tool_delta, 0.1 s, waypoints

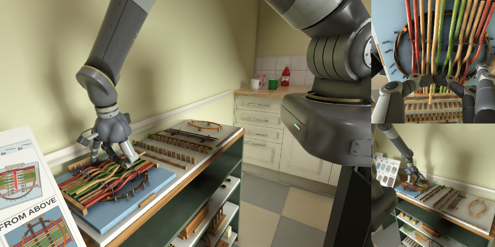R -217 310 564, 2 99 17, -82 -8 56, 0, tips 0 -13 158, 30 107 171, 0 11 160, -30 106 171. Base. Camera 390, -1 31 95, 100 4 0

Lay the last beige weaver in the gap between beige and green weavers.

R500500500499501500499t500504498i500505497m500493496r500504497 B500500500
